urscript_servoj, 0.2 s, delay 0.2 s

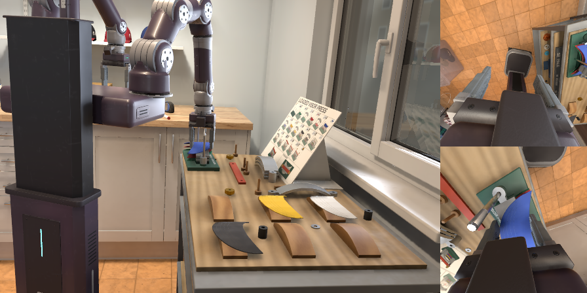R joints 10 34 34 103 -5 8 166, 383 -246 91, 1 -2 -100, -17 99 -2, 65. L joints -10 8 22 109 0 41 10, 393 131 289, 0 0 -100, 0 -100 0, 94. Torso joints 854. Base. Camera -1035 -738 455, 93 27 -24, 30 -95 6
servoj([0.1663, 0.5921, 0.5888, 1.8056, -0.0957, 0.1458, 2.9020]) # right
rq_move(78) # right
servoj([-0.1736, 0.1450, 0.3777, 1.9005, -0.0015, 0.7192, 0.1747]) # left
rq_move(0) # left
set_torso([0.854])
set_base([0.000, 0.000, 0.0000])

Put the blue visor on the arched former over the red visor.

servoj([0.1624, 0.5977, 0.5938, 1.8020, -0.1022, 0.1396, 2.9037]) # right
rq_move(104) # right
servoj([-0.1729, 0.1438, 0.3779, 1.9018, -0.0010, 0.7187, 0.1737]) # left
set_base([0.000, 0.000, -0.0004])
